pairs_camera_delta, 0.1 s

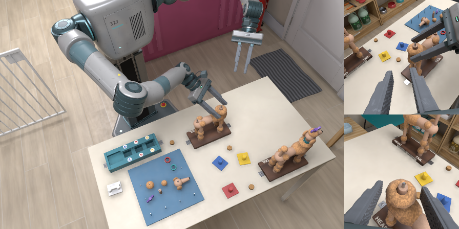R 225 -24 1212, 72 62 31, -46 76 -46, 71. L 307 -200 1179, -15 97 21, -96 -20 21, 32. Base. Camera 2018, -8 -54 -84

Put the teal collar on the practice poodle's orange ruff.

R: position x=-2 y=-4 z=-4 | L: position x=+0 y=+0 z=+0 rotation rx=+0.0 ry=+0.1 rz=-0.1 | base forward=+0 left=+0 turn_left=+0.0
